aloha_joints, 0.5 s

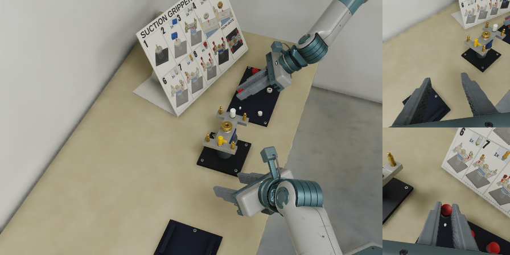R joints 100 49 -115 121 -142 50 76, 682 -188 946, 68 25 -69, 35 -94 0, 20. L joints 110 73 -99 131 -101 51 31, 581 263 1094, 60 -42 -68, -57 -82 0, 58. Torso joints 682. Base. Camera 428 942 2062, 23 -63 -75, -94 -35 1
[1.919, 1.273, -1.733, 2.294, -1.769, 0.889, 0.534, 0.45, 1.740, 0.860, -2.006, 2.120, -2.478, 0.865, 1.326, 0.15, 0.682, 0.000, 0.000, 0.000]

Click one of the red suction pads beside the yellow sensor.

[1.917, 1.274, -1.734, 2.294, -1.771, 0.887, 0.534, 0.45, 1.908, 0.719, -1.963, 2.082, -2.216, 0.865, 1.226, 0.00, 0.682, 0.000, 0.000, 0.000]
